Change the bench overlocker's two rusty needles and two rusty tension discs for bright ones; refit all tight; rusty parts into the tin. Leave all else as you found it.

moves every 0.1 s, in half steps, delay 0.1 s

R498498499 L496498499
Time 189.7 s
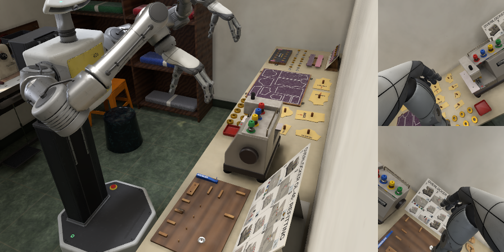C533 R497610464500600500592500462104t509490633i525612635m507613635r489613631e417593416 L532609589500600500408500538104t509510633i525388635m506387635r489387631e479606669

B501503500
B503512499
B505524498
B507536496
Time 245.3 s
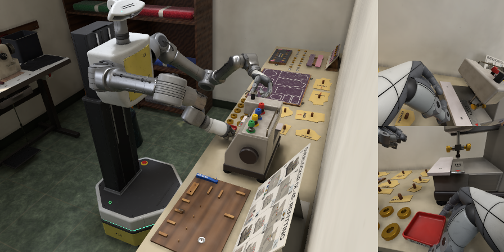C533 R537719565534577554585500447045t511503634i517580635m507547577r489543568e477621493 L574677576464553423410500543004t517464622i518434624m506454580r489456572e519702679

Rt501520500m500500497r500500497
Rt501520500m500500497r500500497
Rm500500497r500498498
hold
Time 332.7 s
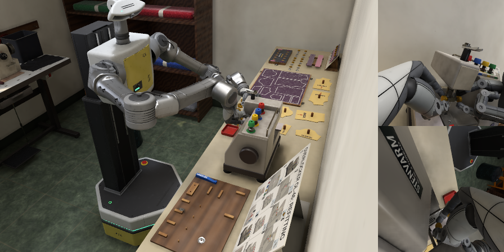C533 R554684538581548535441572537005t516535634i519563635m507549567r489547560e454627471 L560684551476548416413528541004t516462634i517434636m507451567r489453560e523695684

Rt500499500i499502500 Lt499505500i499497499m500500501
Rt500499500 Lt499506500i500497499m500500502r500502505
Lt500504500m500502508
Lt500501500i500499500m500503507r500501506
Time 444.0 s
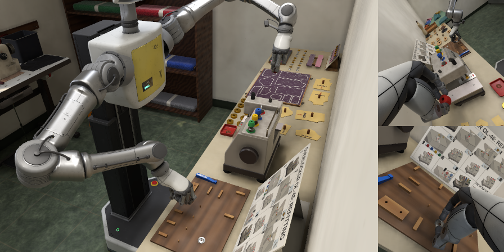C533 R486708447500600500590500457006t517536623i518567624m507548568r489546560e394629410 L590640573500600500532500595014t516466634i526436635m507436635r489454560e545570658

R528418503t500511496 Lt494489497
R534400503t500511496 Lt494489496
R536394503t500511496 Lt494489496
R538392504t500511496 Lt494489496
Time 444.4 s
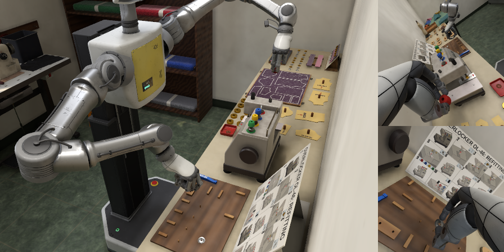C533 R493688448500600500590500457006t517536623i518567624m507548568r489546560e400620407 L590640573500600500532500595014t516466633i526436635m507436635r489454560e545570658

R539394506t500511496 Lt494489497
R539394508t500511496 Lt494489497
R546400516t500511496 Lt494489497
R554408531t500511496 Lt494489497
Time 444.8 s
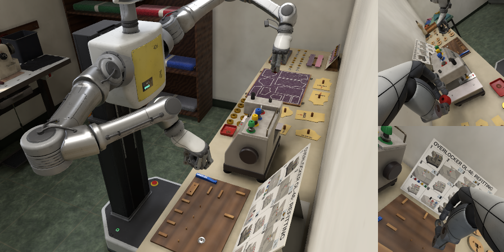C533 R502666450500600500590500457006t517536623i518567624m507548568r489546560e411614405 L590640573500600500532500595014t516466633i526436635m507436635r489454560e545570658

R563426549t500511496 Lt494489497
R568444566498500501500t500511496 Lt494489497
R569464579t500511496 Lt494489496
R569480587t500511496 Lt494489496
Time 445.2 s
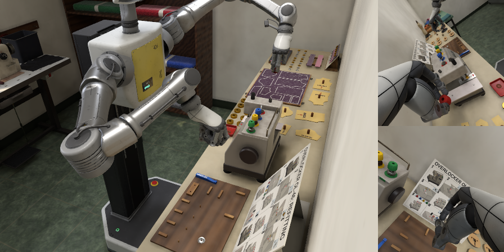C533 R517653463500600500590500457006t517536623i518567624m507548568r489546560e440618407 L590640573500600500532500595014t516466634i526436635m507436635r489454560e545570658

R568490591t500511496 Lt494489496
R566492592t500511496e635490552 Lt494489497
R566494590t500511496e618462551 Lt494489497
R566494590t500511496e609454559 Lt494489497
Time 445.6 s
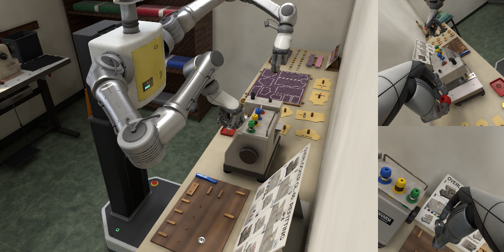C533 R532652482500600499590500457006t517536623i518567624m507548568r489546560e470616417 L590640574500600500532500595014t516466633i526436635m507436635r489454560e545570658

R565492588t500511496e598456562 Lt494489497
R565492588t500511496e592472570 Lt494489497e505502495
R566494590t500511496e587466576 Lt494489497
R566496590t500511496e578468580 Lt494489497
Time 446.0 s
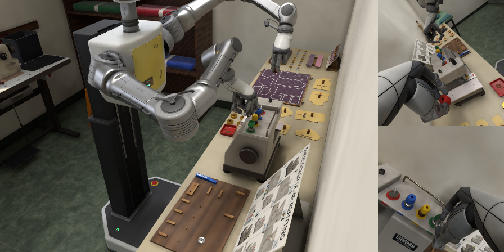C533 R547651502499600499590500457006t517536623i518567624m507548568r489546560e491607433 L590641574500600500532500595014t516466634i526436635m507436635r489454560e545571659

R564492584t500511496e567480579 Lt494489497
R558496575t500511496e558500575 Lt494489497
R547502558t500511496 Lt494489496
R533512539t500511496 Lt494488496
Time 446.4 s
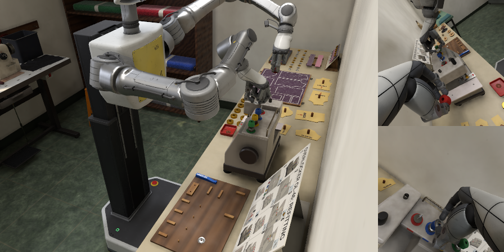C533 R561650519499600499590500457006t517536623i518567624m507548568r489546560e504604450 L590640574500600500532500595014t516466634i526436635m507436635r489454560e545570658

R524522527t500511496 Lt494489496
R520524521t500511496 Lt494489497
R514518513t500511496 Lt494489497
Rt500511496 Lt494489497
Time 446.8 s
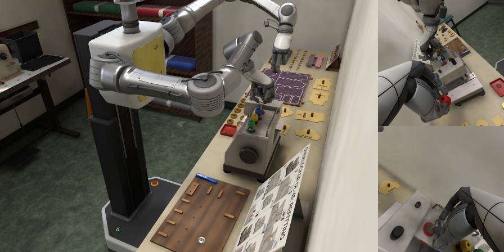C533 R566655524500600499590500457006t517536623i518567624m507548568r489546560e507607455 L590640574500600500532500595014t516466633i526436635m507436635r489454560e545570658

Rt500511496 Lt494489497
Rt500511496 Lt494489497
Rt500511496 Lt494489497
Rt500511496 Lt494489497
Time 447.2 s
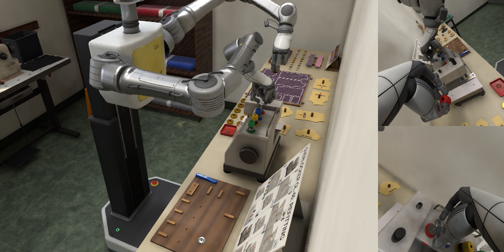C533 R566655524500600500590500457006t517536623i518567624m507548568r489546560e507607455 L590640574500600500532500595014t516466634i526436635m507436635r489454560e545570658

Rt500511496 Lt494488496
R496496499t500511496 Lt494488496
R495496497t500511496 Lt494489496
Rt500511496 Lt494489497
Rt500511496 Lt494489497
